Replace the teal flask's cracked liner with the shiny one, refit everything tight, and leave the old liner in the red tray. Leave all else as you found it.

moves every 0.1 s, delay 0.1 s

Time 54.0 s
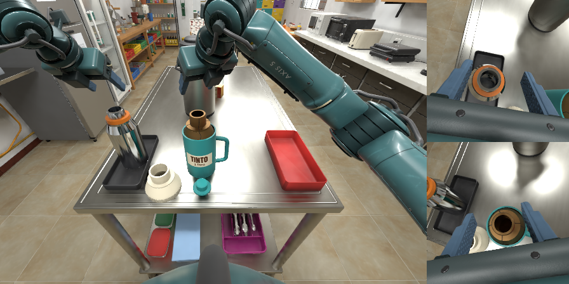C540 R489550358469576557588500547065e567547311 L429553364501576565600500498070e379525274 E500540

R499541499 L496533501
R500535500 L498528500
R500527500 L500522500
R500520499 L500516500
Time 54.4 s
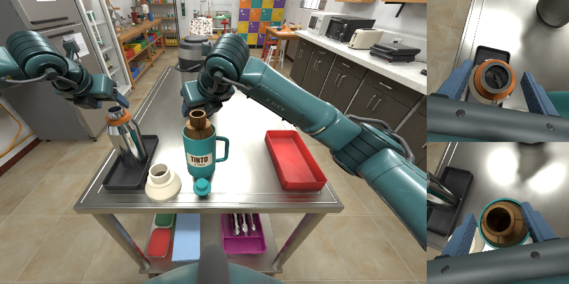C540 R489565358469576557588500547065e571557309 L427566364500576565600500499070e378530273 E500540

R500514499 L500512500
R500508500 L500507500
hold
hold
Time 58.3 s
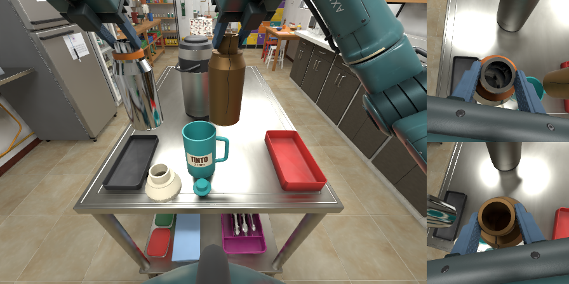C540 R511523364476576560593500537048e575533309 L453525362511577563598500483047e393511284 E500540

R554502514500508500500 L541499494500505500500e521489511
R554506514500508500500 L540499495500504500500e521491511
R552512513500508500500 L538501495500504500500e521493511
R550517513501509500500 L536502495500504500500e520494510
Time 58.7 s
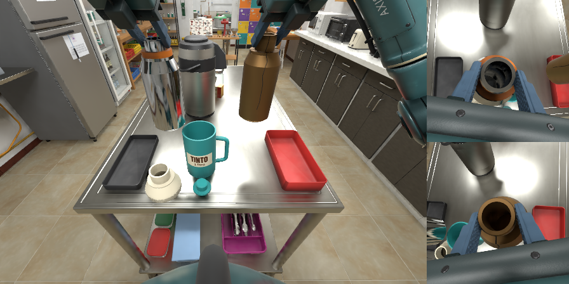C540 R534525371483577562596500526048e588535305 L471524360515576563597500477047e402507289 E500540

R547523512501509500500 L533502495500504500500
R544529510500509500500 L531502496500503500500
R539535509499508500500 L525502497501502500500
R535537509500508500500 L517501498501502500500
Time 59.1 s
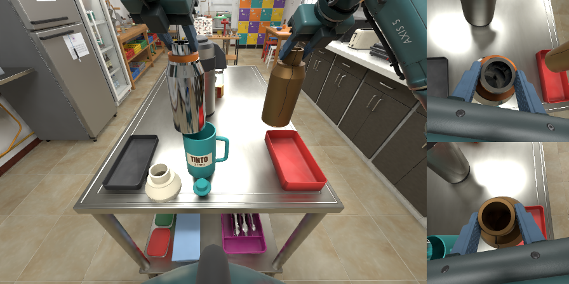C540 R555535376491576564599500513048e599543299 L486525358518577561596500472047e411505293 E500540

R530537507500508500500 L508500498
R525535505499507500500
R517526503499504500500 L499499499
R510516502500503499500
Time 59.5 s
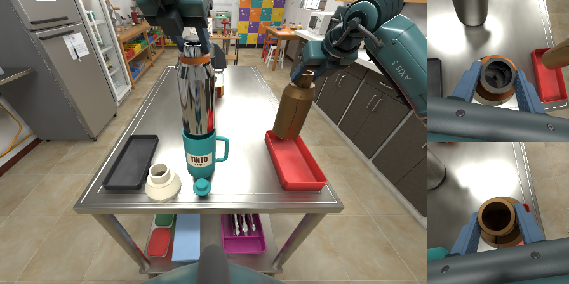C540 R568551380498576565600501502048e607551293 L490526357519576562595500470047e414504295 E500540

R504506500
hold
hold
hold
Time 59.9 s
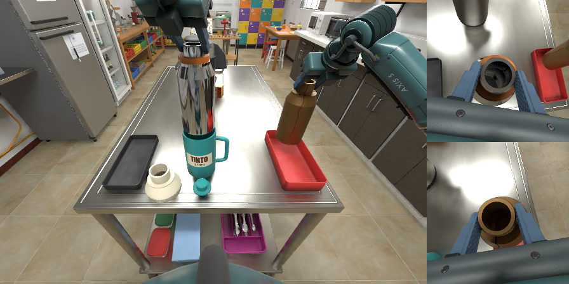C540 R571556380501576564600500499048e608553292 L490526357519576562595500470047e413504294 E500540

hold
hold
hold
R500498499
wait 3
R500500500 L500500499
R500501500 L500502499
R500503499 L500504499
R500503499 L500504499
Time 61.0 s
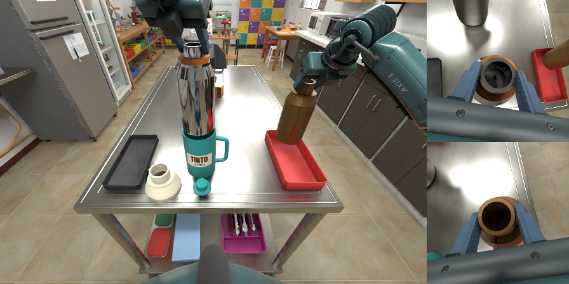C540 R571556380500576564600500500048e608553292 L490527357519576562595500470047e413505295 E500540

R500503499 L500504499
R500503499 L500504499
R500503499 L500504499
R500502499 L500504499
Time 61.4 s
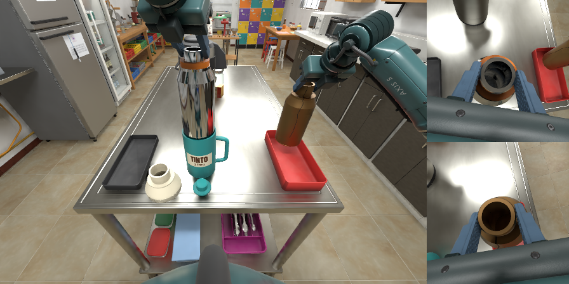C540 R571558380500576564600500500048e609554291 L490529357519576562595500470047e413506295 E500540

R500502499 L500504499
R500503499 L500504499
R500503500 L500503499
L499501499499500500500
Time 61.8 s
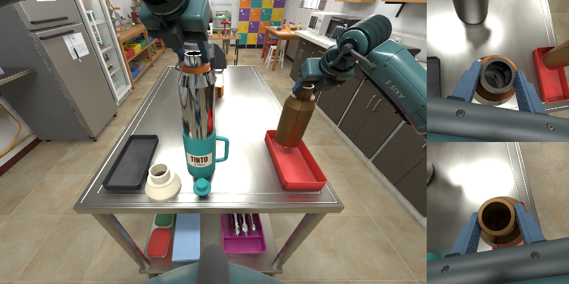C540 R571559380500576565600500500048e609555291 L490531357519576562595500470047e412506295 E500540

hold
hold
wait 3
L500498499
hold
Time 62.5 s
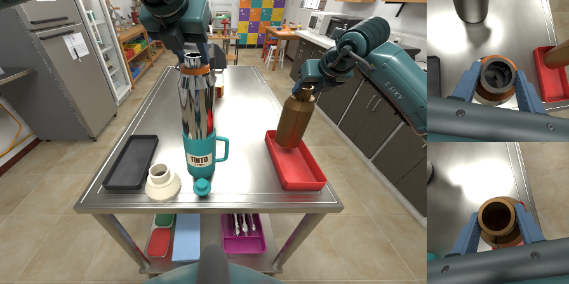C540 R571560380500576564600500500048e609555291 L490531357519577561595500470047e412507295 E500540

hold
L500499498
hold
R500499499 L500500499
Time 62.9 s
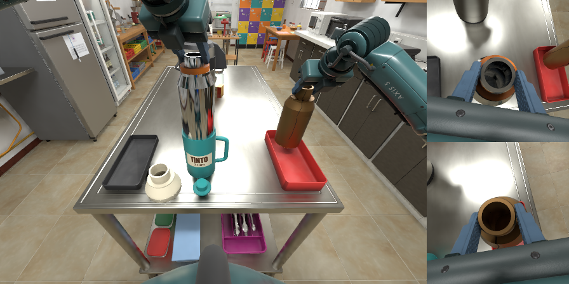C540 R571560380500576564600500500048e609555291 L490531357519577561595500470047e412507295 E500540

R500503499 L500505499
R500507499 L500512499
R500509499 L500522499
R500510499 L500532499
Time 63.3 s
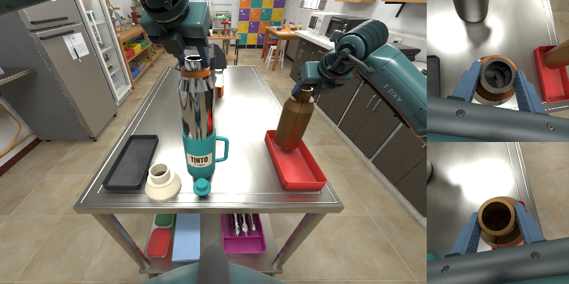C540 R571562380501576564600500500048e609556290 L490534357519576562595500470047e412508295 E500540

R500512499 L500536499
R500511499 L500537500e495513504
R500509499 L500538500e496513504
R500508499 L499537499e497514504
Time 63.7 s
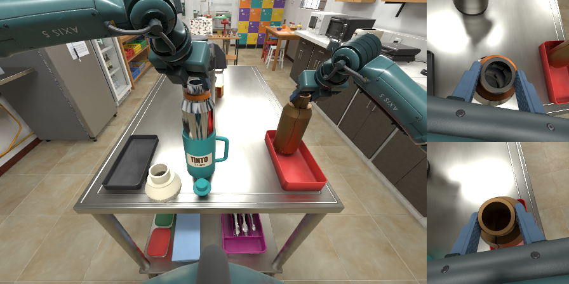C540 R571567380500576565600500500048e610559289 L490549357519576561595500470047e409514297 E500540

R500506500 L499534499e498515504
R499505500 L500529499e499513504
R499505499 L500521499e499509503
R500504499 L500514499e500505502
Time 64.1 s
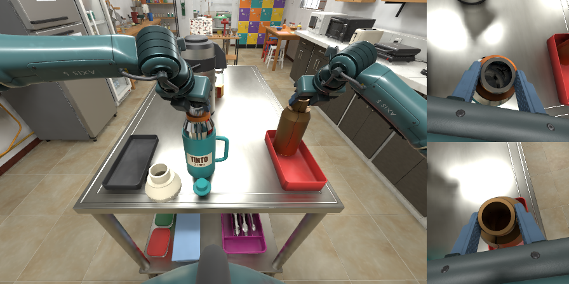C540 R571570380501576565600500499048e610560288 L490564357520577561595500470047e408520299 E500540

R501502499 L500509499
L500507499
hold
hold
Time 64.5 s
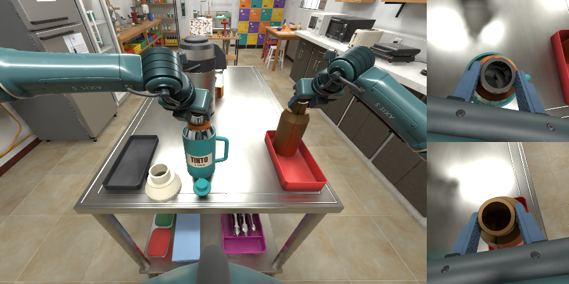C540 R571571380500576565600500500048e611561288 L490570357519577561595500470047e408522300 E500540

hold
L500501500
R500501500499500500517 L500503500500500500518
hold
hold
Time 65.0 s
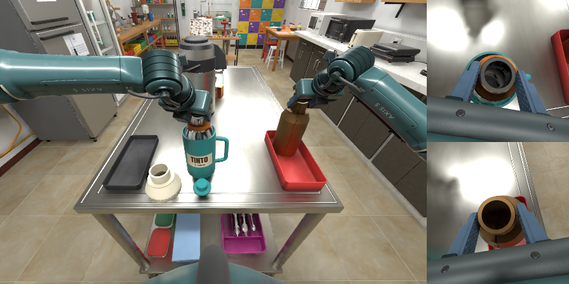C540 R571572380500577564600500499058e610561288 L490570357519576561595500470054e408523300 E500540

R500500500
R500499499
R500497497 L499497498
R500493494 L498492494500500500514
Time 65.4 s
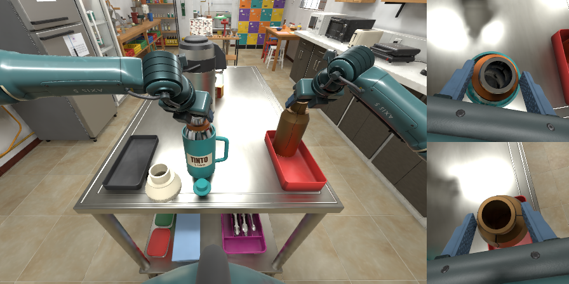C540 R571572380500577564600500500065e610561288 L490570357519576561595500470065e408523300 E500540

R500485488 L496486489500501500500
R500479483 L494482485500502500500
R500477480 L493481483500505500500
R499479481 L492483483500508500500
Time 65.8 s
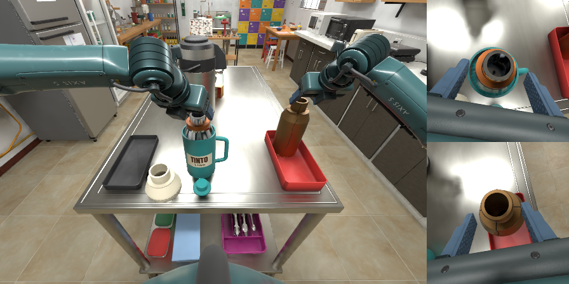C540 R571565374500577564600500499065e612559287 L488564352521576561595500468079e405520298 E500540

R500483486e502497499 L493488487500507500500
R500490492 L496493491499505500500
R500496497 L499497496
hold
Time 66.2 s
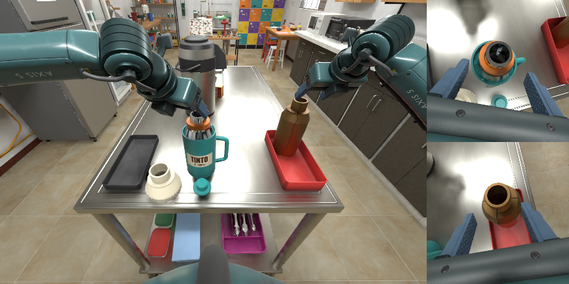C540 R571558369500577564600500500065e614557286 L486559347527577558591500459079e399519293 E500540

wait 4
R500501501 L500501501
hold
L500500501
hold
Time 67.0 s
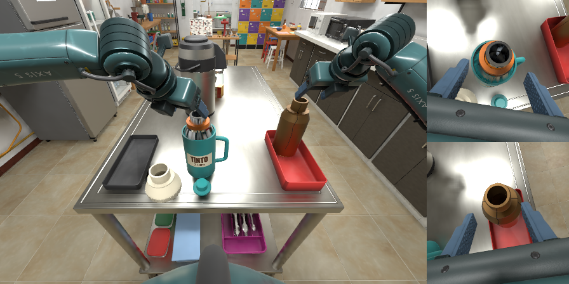C540 R571558369500577564600500499065e614557286 L486560347526577558591500459079e399519293 E500540

hold
R495502498501496500485 L496504498498498500503
R489505495501491500500 L490509495494496501500
R479511490501484501500 L480517491489492502500
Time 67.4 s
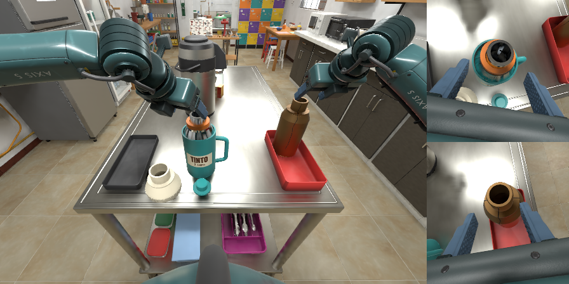C540 R570559369498576565600500504057e614557285 L485561346525578557592499461082e399519293 E500540

R469515487501477501500 L473523488484488503500e493500495
R462518484501471501500 L469530485480486503500
R459520483501467501500 L468534484477484504500
R458522484501466502500 L471537485477484504500
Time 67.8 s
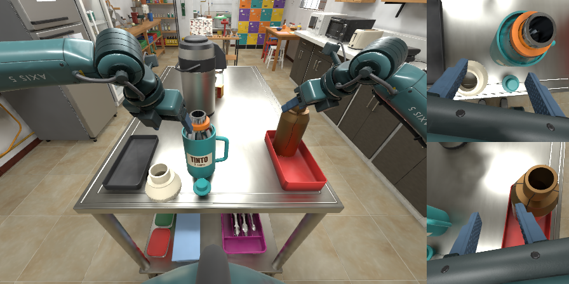C540 R556566363473575560592501539050e616561282 L473572341513591539598495479082e396521292 E500540

R459523486501466502500 L476536487479485503500
R461524488502466502500 L479535488481486503500
R462525491502466502500 L482533489482488503500
R462527494502466502500 L488525492487491503500
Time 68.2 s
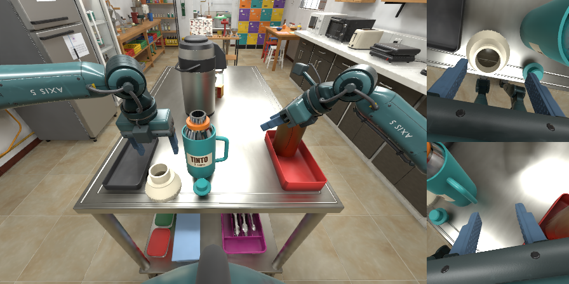C540 R538576357445573541561502579050e614567282 L463587335503599511600497502082e395526293 E500540

R464527497502467501500 L494516496492494502500
R467526499502469501500 L498507498
R472523502502473501500
R481518502501481501500 L500500500500500500500
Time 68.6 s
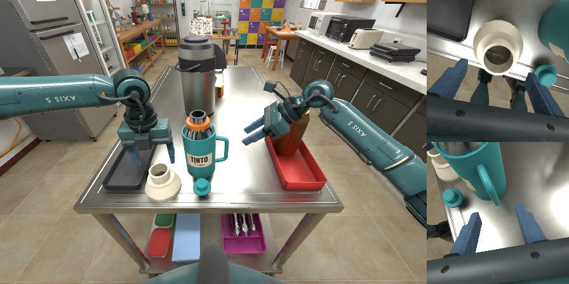C540 R523587356431571512517501598050e603573289 L460593333500600500600500509082e396530294 E500540

R489510502501489500500
R496504501501495500500 L500500500
R499501500500498500500
hold
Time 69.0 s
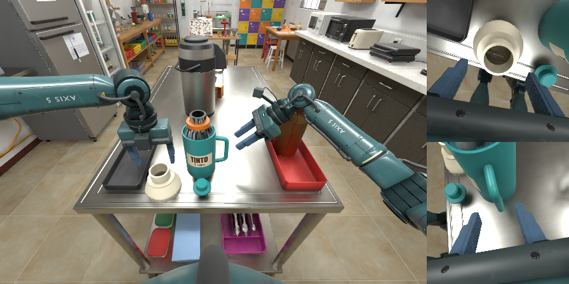C540 R519591356429571501502500600050e596574293 L460593333500600500600500509082e396530294 E500540

hold
R496504500500501500500 L500505500
R491510501 L500511501
R483517501500501500500 L500519502
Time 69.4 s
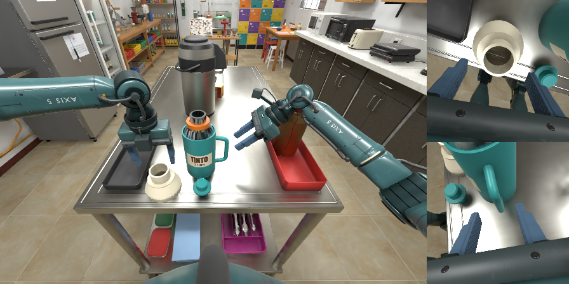C540 R518593356429571501502500600050e596574294 L460594333500600500600500509082e396530294 E500540

R478522501500502500481 L500524502500500500489e502507503
R479520500 L500524501
R484516500 L500519501
R489512501 L500515501
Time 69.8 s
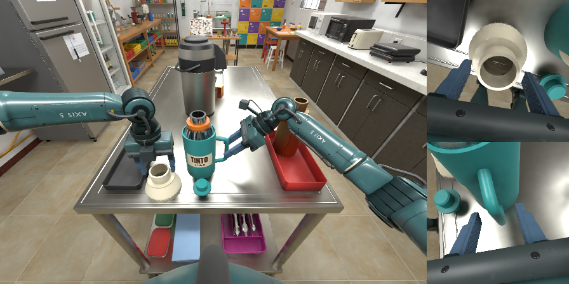C540 R509601356429571502504500600050e591578294 L460604334500600500600500509071e397533295 E500540

R492509501 L500511501
R495504500 L500506500
hold
R500500500
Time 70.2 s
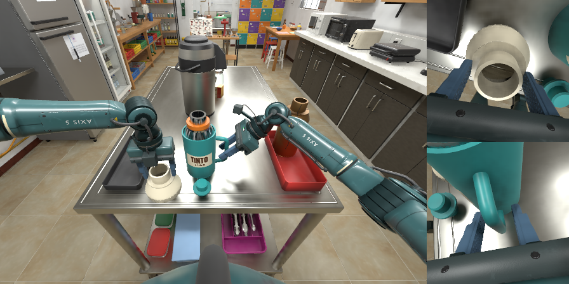C540 R506604357429571503504500600035e589580294 L460608334500600500600500509071e397536296 E500540

R500500500500501500476 L500500500500500500476
hold
hold
hold
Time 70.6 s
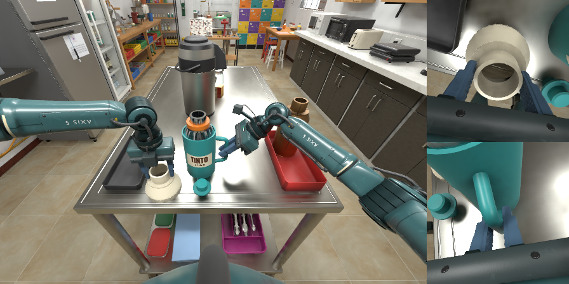C540 R506604357429571503505500600015e589580294 L460608334500600500600500509059e397536296 E500540

hold
hold
hold
hold
L500493500
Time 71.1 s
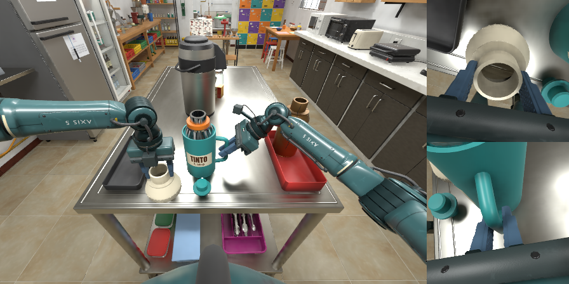C540 R506604357429571503504500600014e589580294 L460608334500600500600500509058e397536296 E500540

L500485500
L500475500
L500466500
L500456499
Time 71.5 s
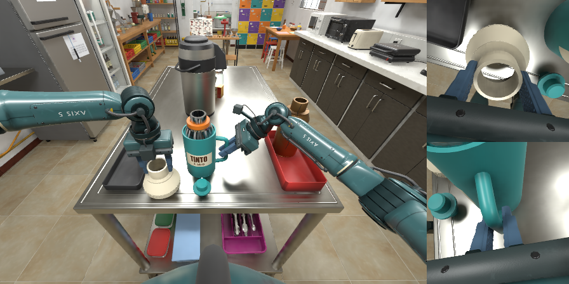C540 R506604357429571503504500600014e589580294 L460600334500600500600500509058e397533295 E500540

L500448499500499500500
L500445500500491500500e503474495
L500444500499482500500e505472495
L501445499499474500500e506473495
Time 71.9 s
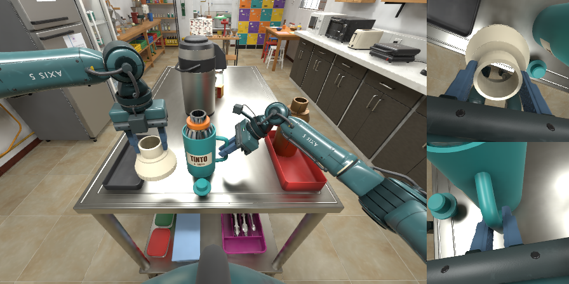C540 R506604357429571503504500600014e589580294 L460578334500600501598500519058e397524293 E500540

L501446500500469500500e508474495
L505448504500465500500e513474497
L511452508499462499500e520474501
L522464516499461499500
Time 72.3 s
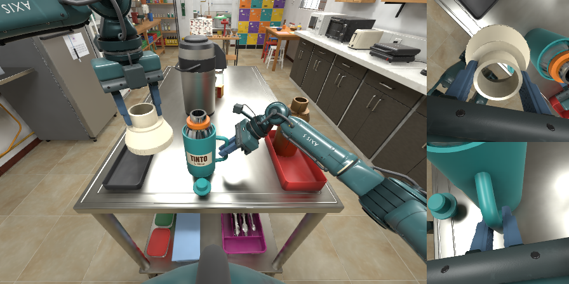C540 R506604357429571503504500600014e589580295 L462554335500600500578500562058e400512291 E500540

L531476524500461500500
L538488530500462500500
L541497533501463500500
L541505533501463500500
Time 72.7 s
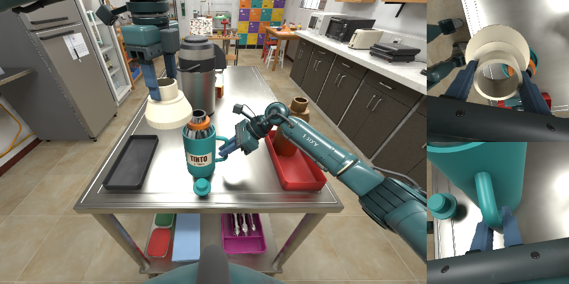C540 R506604357429571503505500600014e589580294 L475545346500600499532501595058e417505296 E500540

L537511530501464499500
L525520521500466499500
L513527512500470500500
L505528505501480500500
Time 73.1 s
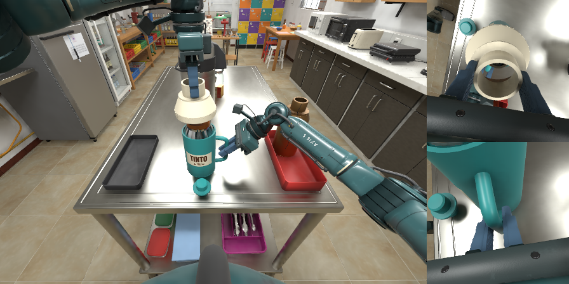C540 R506604357429571503504500600014e588580294 L489551356500600499480501598058e436506302 E500540

L501525501501490500500
L499520500500496499500
L499515500
L500509500
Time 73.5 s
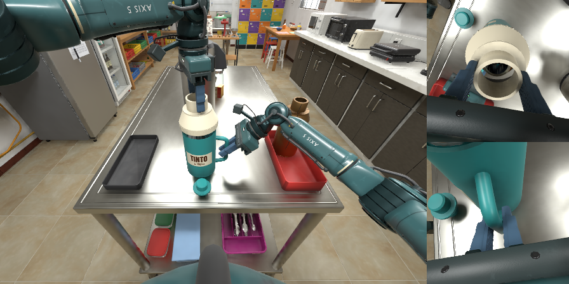C540 R506604357429571503504500600014e589580294 L489561357501600500466500594058e436510304 E500540

hold
hold
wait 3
L499501500500502500500
L499503501500504500500
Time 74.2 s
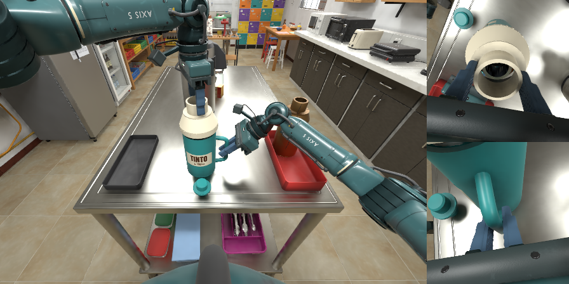C540 R506604357429571503504500600014e589580294 L489563357501600500466500594058e435511304 E500540

L499505501500505500500
L500506500500507501500
L500507500500509501500
L499507500500510500500
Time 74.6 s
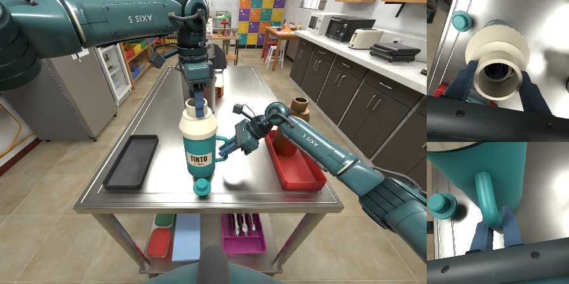C540 R506604357429571503504500600014e589580294 L489565357500600500474500596058e435512305 E500540

L499506500500510500500
L499505500500511500500
L500505501500511500500
R501501500500500500500 L499505501500510500500
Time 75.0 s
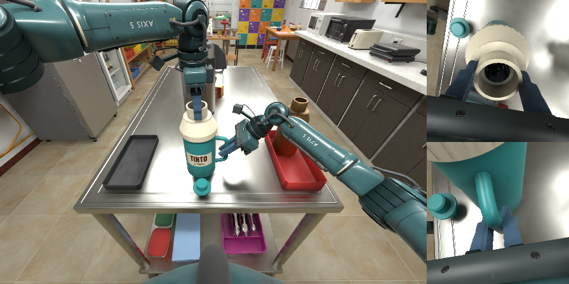C540 R506604357429571503505500600014e588580295 L489567357500600500489500599058e434513305 E500540

L499505500500506500500
hold
hold
L499500501500512500500
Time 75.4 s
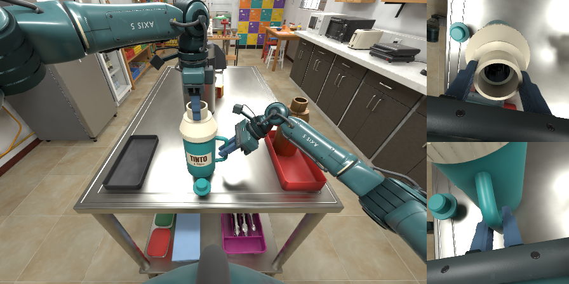C540 R506604357429571503505500600014e589580295 L489567357500600500498500600058e434514306 E500540

L499500501500525500500
L499500500501539500500
L499500500501549500500
L499500500501554500500
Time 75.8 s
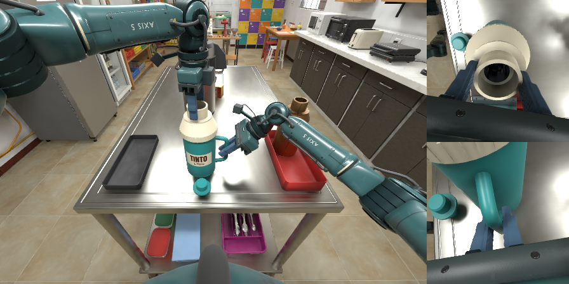C540 R506604357429571503504500600014e589580294 L489567357500600500531500595058e434515306 E500540

L499500501501555501500
L499500500501556501500
L499500501501555501500
L499500500501555501500
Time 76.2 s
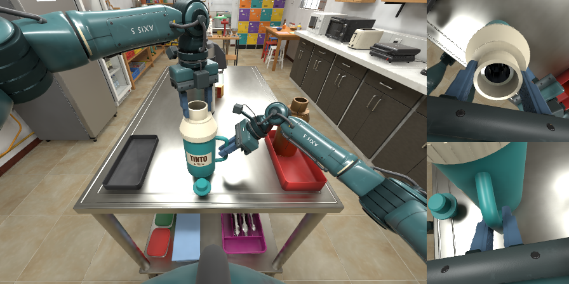C540 R506604357429570503504500600014e589580294 L489567357500600500591500542058e433518307 E500540

L499500501501555501500
L499500500501555501500
L499500501501555501500
L499500501501555500500
